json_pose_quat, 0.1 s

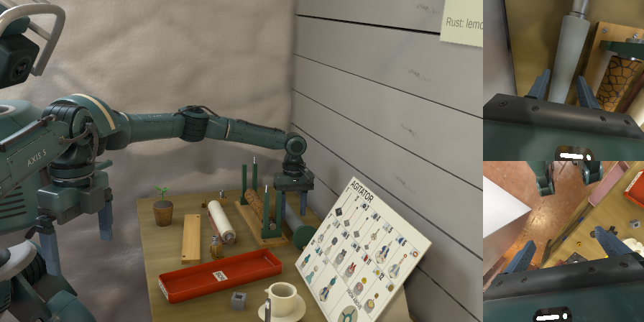R 283 -58 276, 0 0 -100, 0 100 0, 110. L 402 672 54, 4 -6 -100, -82 -57 0, 49. Base. Camera 809 -575 675, -40 86 -33, 91 42 1
{"right": {"position": [0.283, -0.058, 0.276], "rotation": [0.000, 0.000, -1.000, 0.000], "gripper": 0.110}, "left": {"position": [0.402, 0.672, 0.054], "rotation": [0.015, 0.886, -0.462, 0.033], "gripper": 0.049}, "base": [0.000, 0.000, 0.000]}

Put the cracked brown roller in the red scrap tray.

{"left": {"position": [0.392, 0.670, 0.094], "rotation": [0.012, 0.888, -0.458, 0.029]}}
